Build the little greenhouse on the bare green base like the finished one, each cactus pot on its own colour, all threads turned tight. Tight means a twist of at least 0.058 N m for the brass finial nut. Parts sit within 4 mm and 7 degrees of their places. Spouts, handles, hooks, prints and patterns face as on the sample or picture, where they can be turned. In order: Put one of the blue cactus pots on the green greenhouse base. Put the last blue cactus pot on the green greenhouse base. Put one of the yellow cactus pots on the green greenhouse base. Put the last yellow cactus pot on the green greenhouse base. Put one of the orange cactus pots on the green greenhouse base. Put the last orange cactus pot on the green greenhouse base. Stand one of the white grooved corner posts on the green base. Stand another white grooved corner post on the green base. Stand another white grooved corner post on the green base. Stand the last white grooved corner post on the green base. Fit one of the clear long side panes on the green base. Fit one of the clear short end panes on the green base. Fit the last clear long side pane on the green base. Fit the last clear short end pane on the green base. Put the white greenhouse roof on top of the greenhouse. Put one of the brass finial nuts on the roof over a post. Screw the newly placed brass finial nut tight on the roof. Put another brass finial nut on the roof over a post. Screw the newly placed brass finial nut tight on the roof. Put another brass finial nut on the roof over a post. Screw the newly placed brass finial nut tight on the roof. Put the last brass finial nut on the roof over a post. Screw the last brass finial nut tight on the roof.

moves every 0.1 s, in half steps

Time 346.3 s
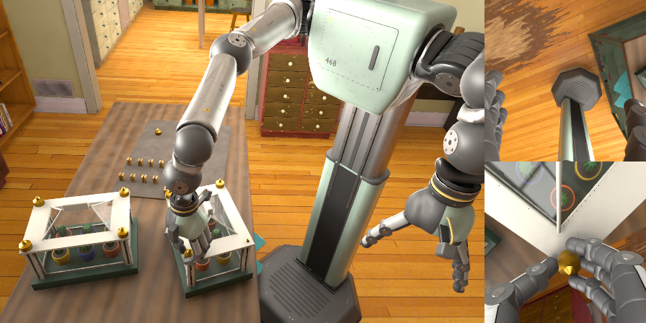C537 R483669378502600498586498450020t500484644i523510644m500522647r477510644e502574448 L584617341501600501409501541126t500576645i523426647m500426647r477426647e655530356

R503498510499608498500t500509497m500485496e494508502
R503498508500610500500e500506500
R503498508500610500500e500506497
R505498506500610500500t500508497e502502499
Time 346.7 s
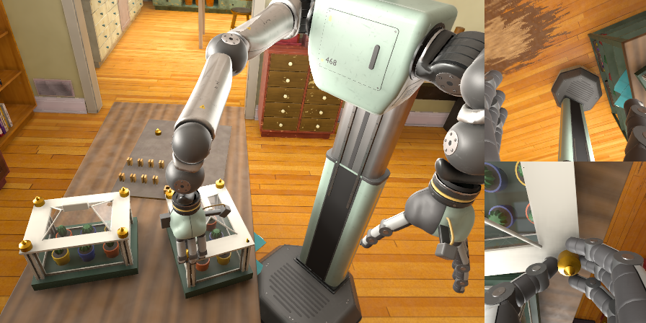C537 R483668379500600497523497403020t500484644i523510644m500522648r477510644e500575449 L585617341501600501409501541126t500576645i523426647m500426647r477426647e655530356

R503498508499610498500t500507498i500501501m500487496r500501501e503498495
R502498506499610498500t500506498m500488496e507500492
R502500506502610499500i500501500e515502490
R504498505502610499500t500505499i500501500m500490497
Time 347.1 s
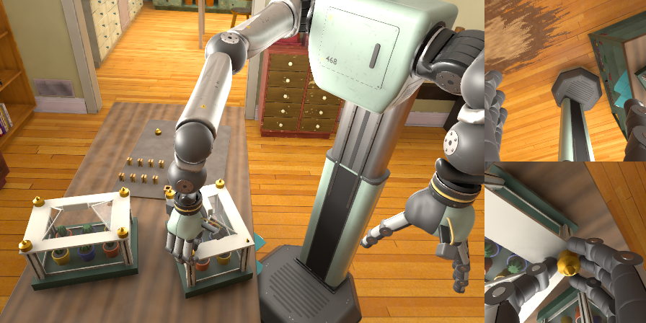C537 R484669378500600497444498417020t500484644i523511645m500521647r477511645e500574449 L585617341501600501409501541126t500576645i523426647m500426647r477426647e655530356

R502498503500610500500t500502499m500496499
R502498503500606500500t500500499i500500501m500500501e524510489
R502498506500572500500t500500499i500501500m500501500r500501500
R502498506500530500500t500499500m500501500
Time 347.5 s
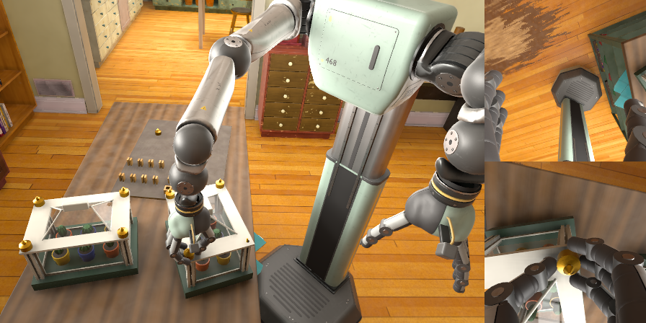C537 R484669378499600498403498474023t500482644i523511645m500523648r477511645e502576448 L584617341501600501409501541126t500576645i523426647m500426647r477426647e655530356

R502498506i500501500m500501500r500502500
Rt500498500i500503500m500503500r500503500
Rt500493500i500508500m500505499r500508500
Rt500490500i500512501m500506499r500512501
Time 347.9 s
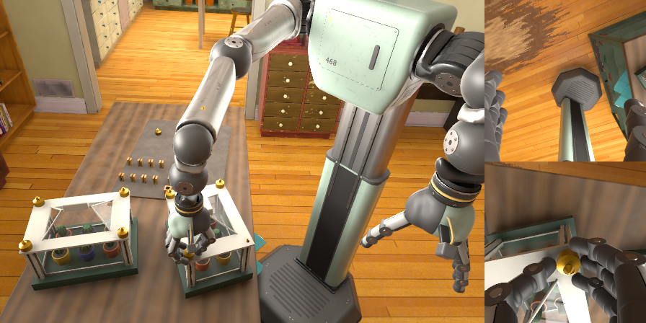C537 R484669378499600499403499477028t500480644i523515645m500525648r477514645e503576448 L584617341501600501409501541126t500576645i523426647m500426647r477426647e655530356

Rt500492500m500503499
Ri500507501m500500499r500507501
Rt500498501m500498500
R501496507500472500500m500498500r500502501
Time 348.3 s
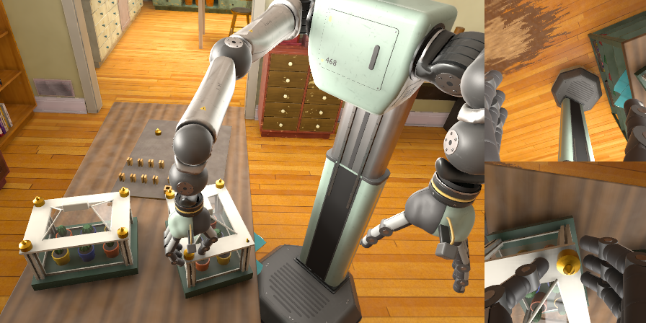C537 R484669378499600499403499476037t500472644i523524646m500527646r477524646e503576448 L584617341501600501409501541126t500576645i523426647m500426647r477426647e655530356

R501496507498428501500
R499494506498402501500
R498494507500394500500
R499494506500390500500
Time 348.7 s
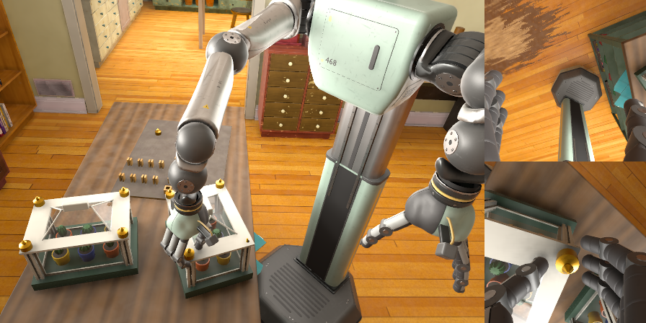C537 R484668378499600498429498429037t500472645i523525646m500526647r477526647e500573449 L584617341501600501409501541126t500576645i523426647m500426647r477426647e655530356

R499494506500390500500
R499494506500392500500
R498496504498392501500e503474495
R499498506500392500500
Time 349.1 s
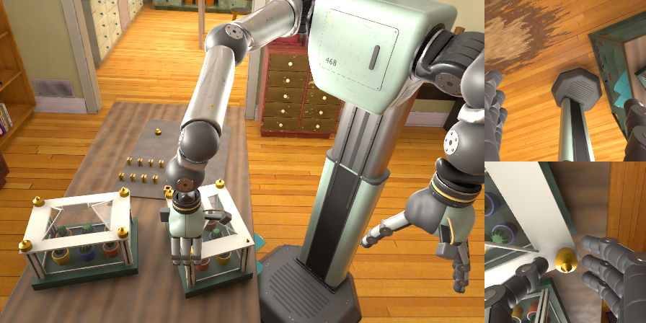C537 R483667378501600497514497401037t500472645i523525646m500526647r477526647e499568449 L584617341501600501409501541126t500576645i523426647m500426647r477426647e655530356

R499496506500392500500e511492489
R501498504500392500500e512506493
R501500504500390500500e514510492
R501498504500390500500e517510492
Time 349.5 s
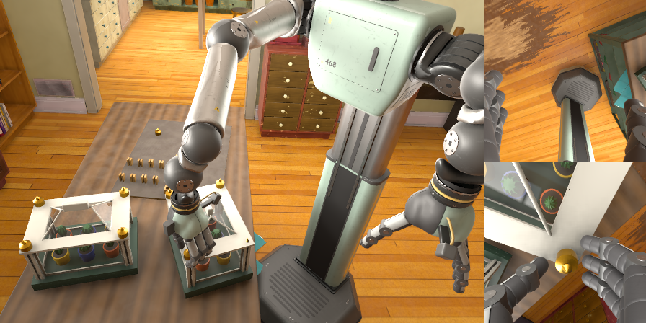C537 R483668378502600498582497442037t500472645i523525646m500526647r477526647e501567448 L585617341501600501409501541126t500576645i523426647m500426647r477426647e655531356

R500496503497392500500e513508490
R502500503498392501500e515508490
R501500504498392501500e516508488
R502498503500392500500e519508485
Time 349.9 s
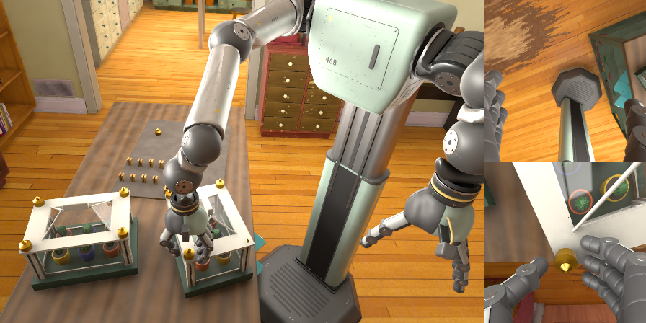C537 R483668378502600499598498520037t500472645i523525646m500526647r477526647e502567447 L584617341501600501409501541126t500576645i523426647m500426647r477426647e655530356

R501496504500392500500e517508489
R502498506498390501500e511508491
R502498503498392501500e512506493
R502498506500390500500e514506492
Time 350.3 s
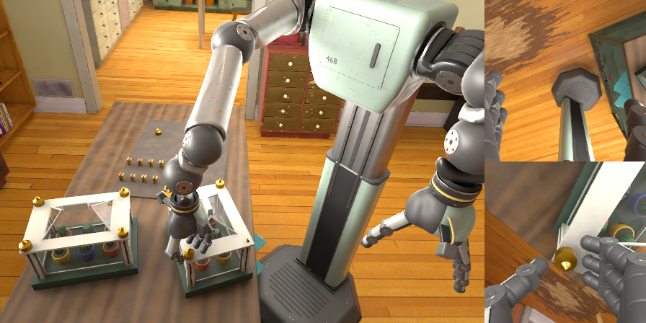C537 R483667378502600500553499585037t500472645i523525646m500526647r477526647e504567446 L584617341501600501409501541126t500576645i523426647m500426647r477426647e655529356

R502498506500392500500e512508493
R501498504498392501500e508506497
R504502505498390501500e506506498
R503502508500390500500e506508495
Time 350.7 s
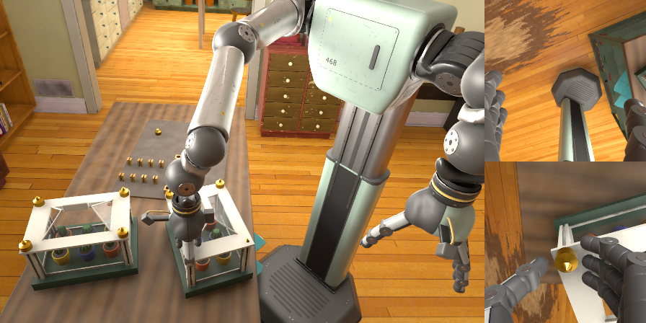C537 R484668378500600500474500596037t500472645i523525646m500526647r477526647e504567446 L585617341501600501409501541126t500576645i523426647m500426647r477426647e655530356

R501500507500392500500t500501500r500499500e506510498
R502502506498392501500t500505500i500497501m500496500r500496500e499508498
R503502508498392501500t500506500i500494501m500493500r500495500
R502500506500422500500t500506500i500495500m500495500r500495500
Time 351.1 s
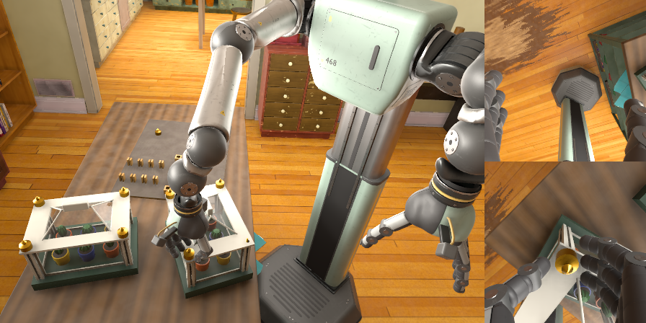C537 R484668378499600499412499547030t500475645i523523647m500523647r477523647e503566447 L584617341501600501409501541126t500576645i523426647m500426647r477426647e655530356

R502498506500470500500t500506500i500494500m500495500r500495500e506508495
R502496503500524500500t500506500i500495500m500495500r500495500
R501498502500570500500t500502500i500499500m500499500r500499500
R501498502500596500500t500506498i500498499m500496499r500498499
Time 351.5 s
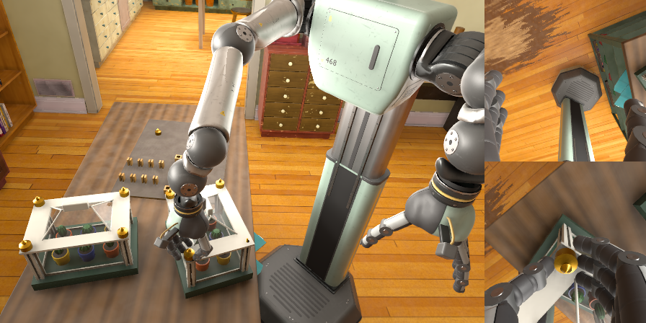C537 R484668378499600500417499556023t500480646i523517647m500520647r477518647e504569446 L585617341501600501409501541126t500576645i523426647m500426647r477426647e655530356

R500498503500604500500t500511495i500495498m500493497r500496498
R499500506500608500500t500514494i500494498m500491497r500494498
R498498507500608500500t500512495i500495498e523520490
R499496508500608500500t500512496i500496499m500488497r500495499e513508494
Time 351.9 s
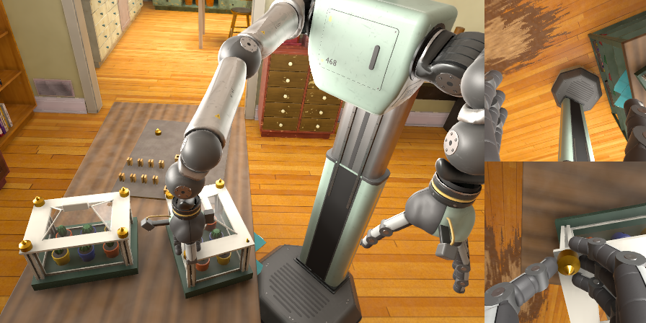C537 R483669377500600501473499596020t500483644i523513645m500521647r477514645e508574444 L584617341501600501409501541126t500576645i523426647m500426647r477426647e655530356

R497496510500610500500i500497499m500487496e508504497
R499498511500610500500m500486496e504504499
R499498511500610500500i500498500e502504499
R500498510500610500500t500509497i500499500e502504499
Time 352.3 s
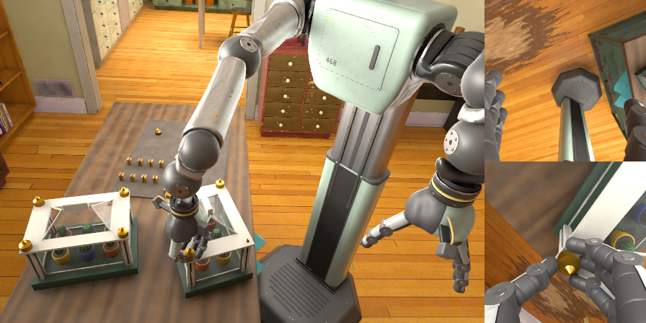C537 R483669377502600500560499580020t500484644i523510644m500522647r477510644e507574444 L584617341501600501409501541126t500576645i523426647m500426647r477426647e655530356

R500498510500610500500t500508497i500500501m500489497r500501500e498504501
R500498510500608500500t500506498i500502501e498506501
R503498510499610498500t500505499m500490498r500502501e492510506
R503498510499612498500t500504499i500502501r500502501e489508509
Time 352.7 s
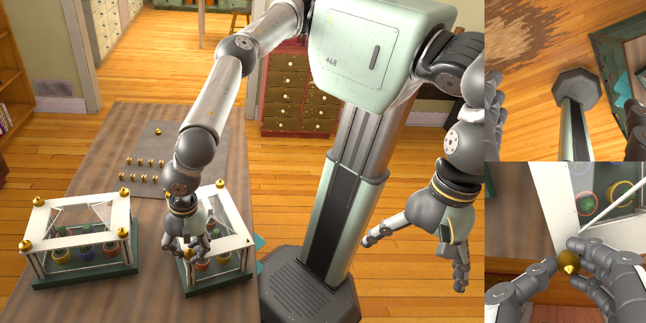C537 R482669378502600499598498521020t500484644i523510645m500522647r477511644e505574446 L585617341501600501409501541126t500576645i523426647m500426647r477426647e655530356

R501498512500610500500t500504499m500491498r500502501e491506505
R503498510502610499500t500503499i500502501r500502501e497502505
R505500509502610499500t500502499i500502500m500492498r500502501e498504504
R505500509500610500500t500501500i500503500m500493498r500502501e495508504
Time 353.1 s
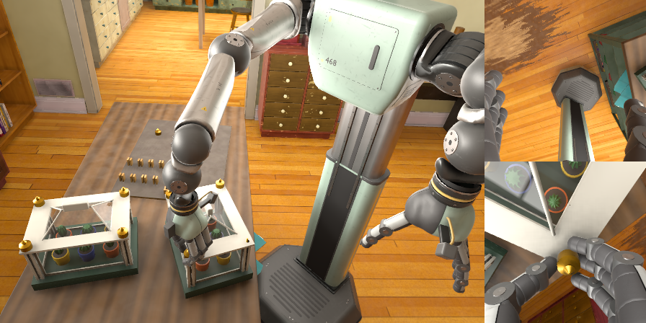C537 R483669378502600498581497442021t500483645i523512646m500522648r477513646e501574448 L584617341501600501409501541126t500576645i523426647m500426647r477426647e655530356

R505498509500610500500r500502500e497508505
R503498510500610500500e498506501
R503500508500610500500t500503499m500492497e503502498
R503500508500610500500i500499500m500491497r500499500e505496493
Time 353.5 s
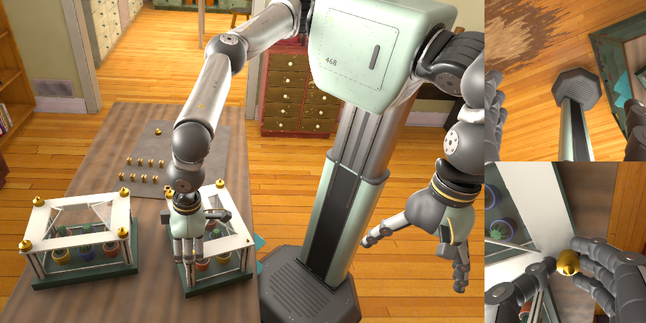C537 R483669379501600497512497401021t500482645i523514646m500521648r477515646e499575450 L584617341501600501409501541126t500576645i523426647m500426647r477426647e655530356

R505498506500610500500t500504499m500490497e509504493
R504498505499610498500t500505498i500498500r500498500e509506493
R502498506499610498500e511504491
R504498505500610500500t500502499m500495499r500500499
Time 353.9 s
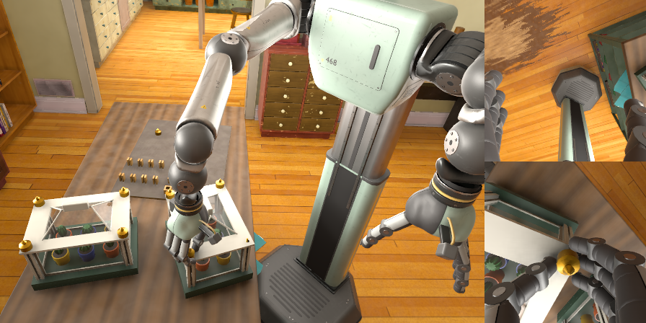C537 R484669379499600498428498430021t500483645i523513646m500521647r477513646e500575449 L584617341501600501409501541126t500576645i523426647m500426647r477426647e655530356

R502498503500610500500t500499500i500501500m500501500r500501500
R502498506500582500500i500502500r500502500
R502498506500536500500t500499500i500503500m500501500r500502501
Rt500499500m500501500r500503500
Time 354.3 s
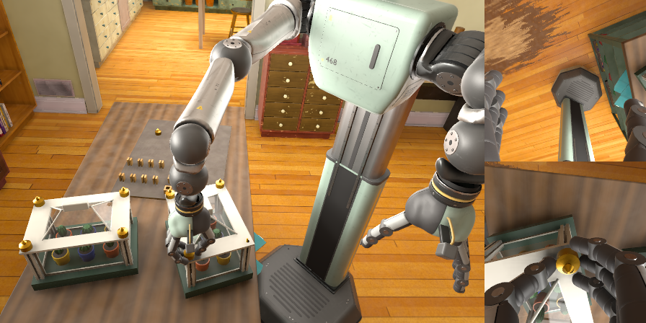C537 R484669378499600499402499480024t500482645i523514646m500523648r477514646e503577448 L585617341501600501409501541126t500576645i523426647m500426647r477426647e655530356

R502498506t500498500i500503500m500502500r500503500
Rt500493500i500506500m500505499r500506500
Rt500489500i500509501m500506500r500509501
Rt500489500i500508501m500504500r500508501
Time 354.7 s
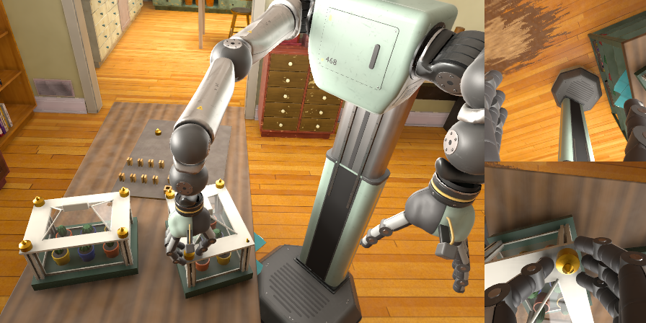C537 R484669378499600499402498480030t500478645i523518646m500526647r477519646e503577448 L584617341501600501409501541126t500576645i523426647m500426647r477426647e655530356

Rt500491500m500501500
Rt500494500i500503500m500498499r500503500
R502496506500474500500t500499500e503490495
R499496506500430500500t500503500
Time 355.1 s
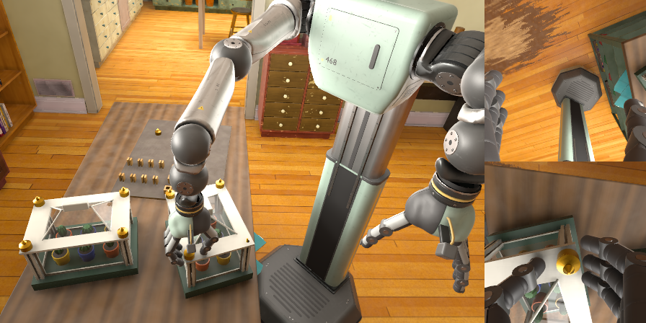C537 R484669378499600499402499478041t500469645i523525647m500527647r477525647e502576448 L584617341501600501409501541126t500576645i523426647m500426647r477426647e655530356

R498494507500402500500m500499500
R499492506499394498500
R501494507497396500500
R499494508498396501500t500501500
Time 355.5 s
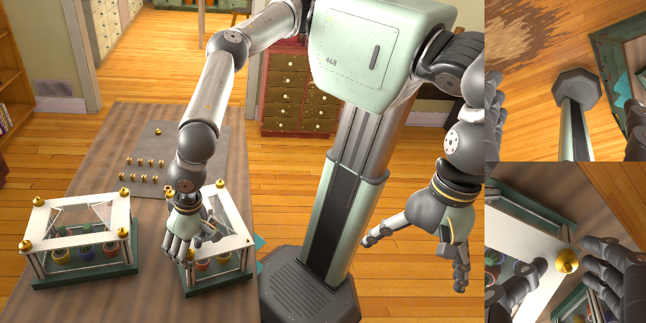C537 R484668378500600497449497414037t500472645i523526647m500526647r477526646e499572449 L584617341501600501409501541126t500576645i523426647m500426647r477426647e655530356

R499496506500396500500
R500496503500394500500e514478492
R501498504498394501500
R499496506498396501500
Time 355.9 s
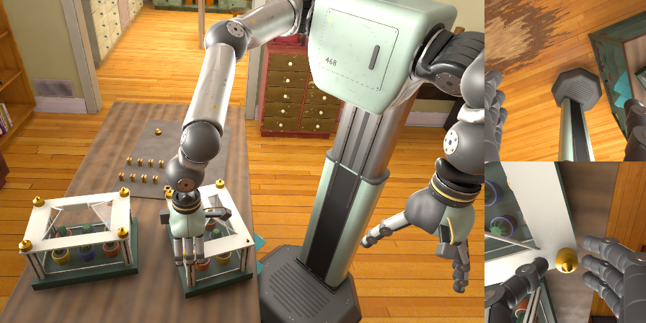C537 R484668378501600497526497404036t500472645i523526647m500526647r477526646e499567449 L585617341501600501409501541126t500576645i523426647m500426647r477426647e655530356

R499498506500396500500e514504492
R501498504500394500500e515516490
R501500504500396500500e517516489
R501498504500396500500e518510491
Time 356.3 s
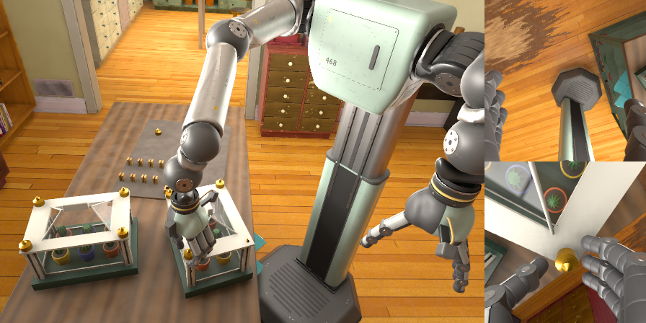C537 R483668378502600498587497451036t500472645i523526647m500526647r477526646e501567448 L584617341501600501409501541126t500576645i523426647m500426647r477426647e655530356

R502498503498394501500e513506490
R502498503498394501500e515506493
R501498504500394500500e521510488
R501498504500394500500e519510485
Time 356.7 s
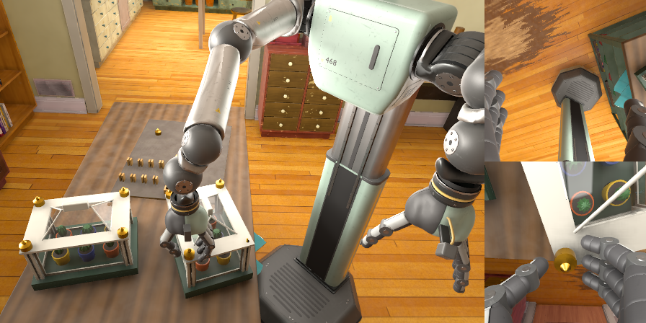C537 R483668378502600499598498518036t500472645i523526647m500526647r477526646e503567447 L584617341501600501409501541126t500576645i523426647m500426647r477426647e655530356

R501500504498396501500e513510490
R502502503498394501500
R504502505500394500500e517504492
R504500505500394500500e515514490
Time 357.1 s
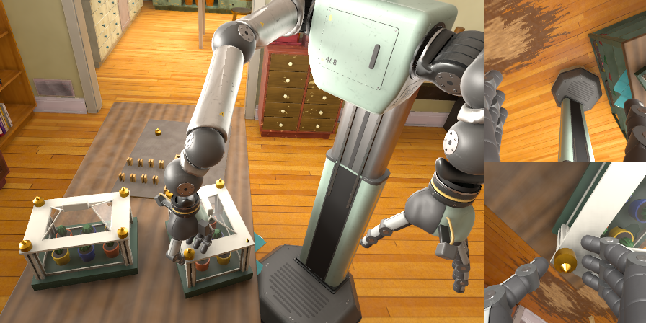C537 R484668378502600501547499588036t500472645i523526647m500526647r477526646e504567446 L584617341501600501409501541126t500576645i523426647m500426647r477426647e655530356

R502500506498396501500t500504500i500496500m500496500r500497500e506516495
R502500506498394501500t500507500i500493500m500493500r500493500e505510496
R499500506500424500500t500510500i500495500m500495500r500490500
R501500504500472500500t500505500i500495500m500495500r500495500
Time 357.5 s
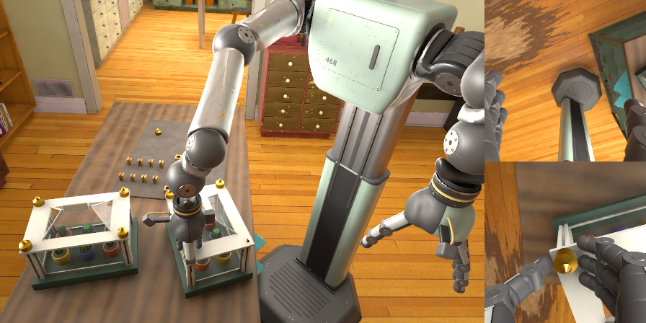C537 R484669378500600501479499598026t500478645i523521647m500521647r477520647e505568446 L584617341501600501409501541126t500576645i523426647m500426647r477426647e655530356

R500496503500524500500t500505500i500495500m500495500r500495500
R500498503500566500500t500502499i500499499m500498499r500499499
R499498506500592500500t500508497i500498499m500496498r500497499
R499498506500602500500t500513495i500496498m500493497r500495498
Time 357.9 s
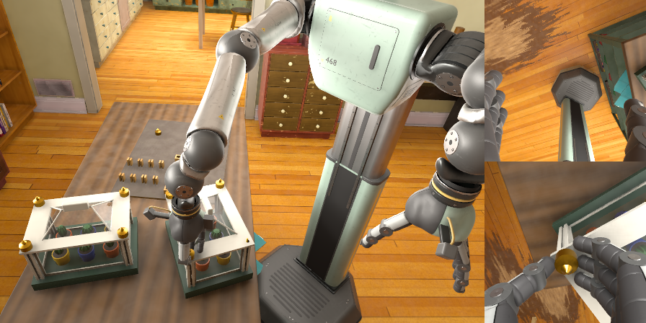C537 R483669377501600501519499598022t500481645i523517646m500521647r477516646e506572445 L585617341501600501409501541126t500576645i523426647m500426647r477426647e655530356

R499498508500606500500t500514494i500495498m500491497r500495498e517524492
R500498510500608500500t500512495i500495499m500489497r500495499e504512499
R499496511500606500500t500511496m500488497e497504502
R500496513500606500500e495504504
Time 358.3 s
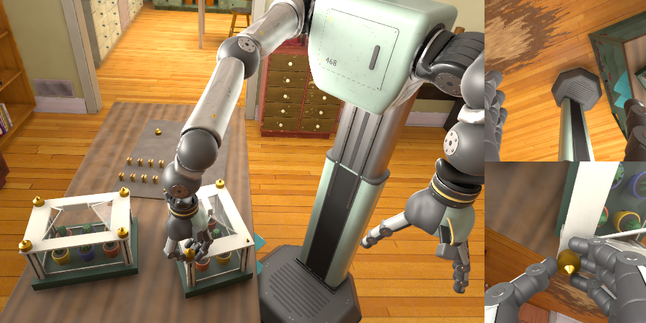C537 R483669377502600500583498555020t500484643i523512644m500522647r477511644e507574445 L584617341501600501409501541126t500576645i523426647m500426647r477426647e655530356

R500496513500608500500i500498500m500486497e494504505
R501498512502606499500m500485496r500498500e495500504
R503498510500606500500e494506505
R503496510500606500500m500487496e494506505
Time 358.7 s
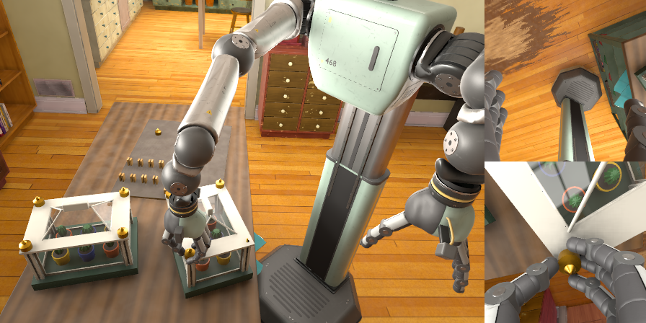C537 R483669378502600499599497488020t500485644i523511644m500522647r477509644e503574447 L584617341501600501409501541126t500576645i523426647m500426647r477426647e655530356

R502498509500608500500t500509497m500486496e498504504
R502498509500606500500t500507498i500501500m500488497r500501500e497506502
R505496509500606500500t500506498m500489497r500502500e497510502
R503498508500608500500t500505498i500502500e500506500
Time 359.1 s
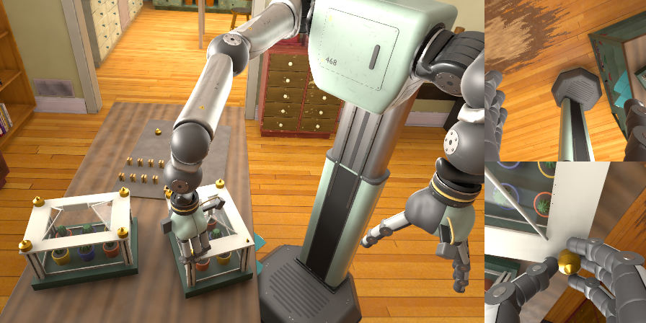C537 R483669379501600497552497415021t500484644i523511644m500522647r477509644e501575449 L584617341501600501409501541126t500576645i523426647m500426647r477426647e655530356

R505498506500608500500t500504499i500502501m500490497r500502501e503502498
R505496506500606500500m500489497r500502501e505500496
R505498506500608497500m500488497e508500494
R504498505499606498500t500505498e507500492
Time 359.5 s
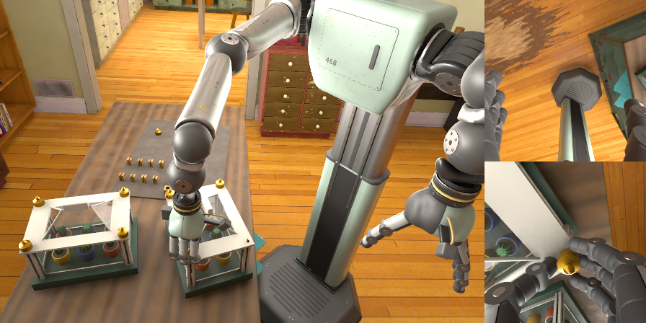C537 R483669379501600497475498403021t500483645i523513645m500522647r477511645e500574449 L584617341501600501409501541126t500576645i523426647m500426647r477426647e655530356

R504498505500606500500m500491497
R502498506500608500500t500504498i500501500e514506489
R502498506500608500500t500502499m500496499
R502498503500606500500t500500501i500499500m500500501
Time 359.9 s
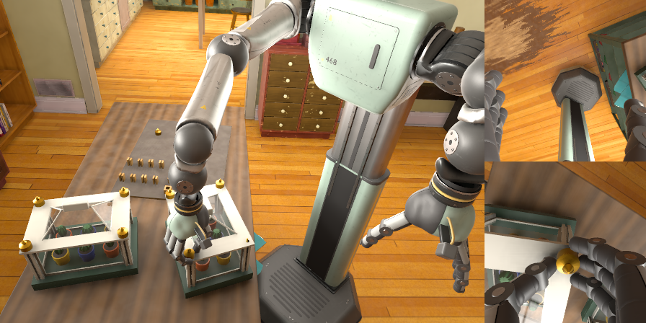C537 R484669378499600498413498451022t500482645i523513645m500521647r477512645e501575449 L585617341501600501409501541126t500576645i523426647m500426647r477426647e655530356

R504498505502578499500t500500501i500501500m500501500
R502498506500536500500t500499500r500501500
Ri500502500m500501499r500502500
R501498507500500500500t500498499i500502500m500501499r500503500
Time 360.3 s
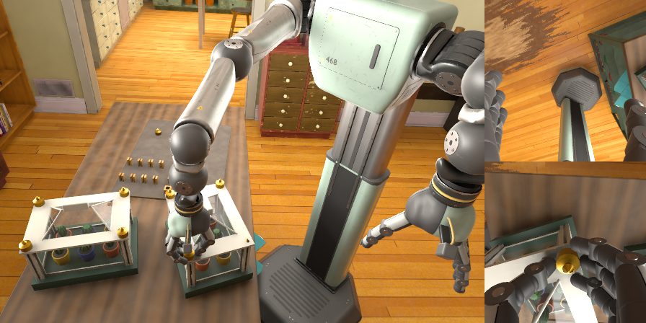C537 R484669378499600499401499485025t500481645i523514645m500523647r477512645e503577448 L585617341501600501409501541126t500576645i523426647m500426647r477426647e655530356

Rt500494499i500506500m500505499r500507500
Rt500490500i500510501m500507500r500511501
Rt500492500i500509501m500504500r500510501
Rt500496500i500506501m500501500r500507501
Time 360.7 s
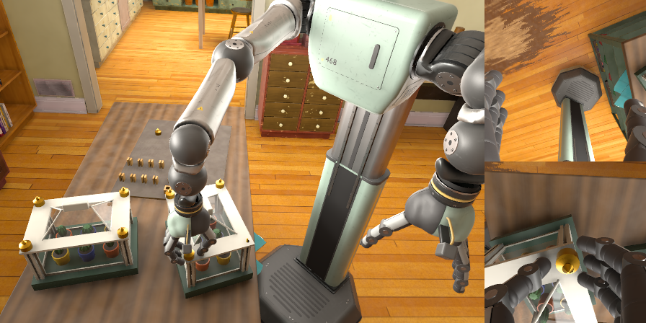C537 R484669378499600499401499485037t500474645i523522646m500528647r477522646e504577447 L584617341501600501409501541126t500576645i523426647m500426647r477426647e655530356

Rm500498500
R503496508i500502500r500502500
Rm500498500
Rr500501500
